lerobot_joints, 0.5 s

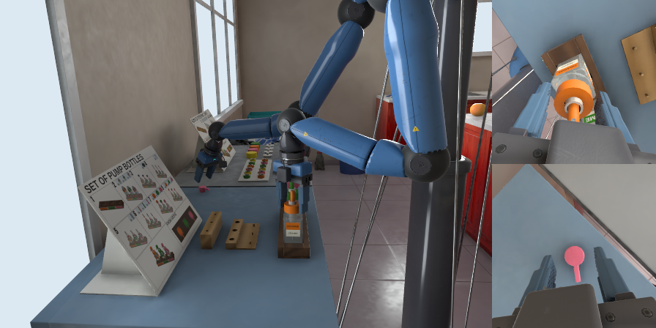R joints 12 23 62 -12 -60 27, 646 -378 66, 38 -27 -88, -58 -82 0, 52. L joints -28 -18 127 0 -108 81, 287 107 130, 0 0 -100, 80 -60 0, 59. Torso joints 831. Base. Camera 292 1052 499, 12 -96 -26, -99 -11 -5
{"right_j1.pos": 12.0, "right_j2.pos": 23.4, "right_j3.pos": 62.0, "right_j4.pos": -12.3, "right_j5.pos": -59.9, "right_j6.pos": 27.2, "right_grip.pos": 55, "left_j1.pos": -27.7, "left_j2.pos": -18.5, "left_j3.pos": 126.7, "left_j4.pos": 0.1, "left_j5.pos": -108.3, "left_j6.pos": 81.0, "left_grip.pos": 63, "t1.pos": 830.7, "forward.pos": 0.0, "left.pos": 0.0, "turn_left.pos": 0.0}

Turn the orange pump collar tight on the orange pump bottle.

{"right_j1.pos": 12.0, "right_j2.pos": 23.4, "right_j3.pos": 62.0, "right_j4.pos": -12.3, "right_j5.pos": -59.9, "right_j6.pos": 27.2, "right_grip.pos": 55, "left_j1.pos": -27.7, "left_j2.pos": -18.4, "left_j3.pos": 126.6, "left_j4.pos": 0.1, "left_j5.pos": -108.2, "left_j6.pos": 120.5, "left_grip.pos": 33, "t1.pos": 830.7, "forward.pos": -0.1, "left.pos": 0.0, "turn_left.pos": 0.0}
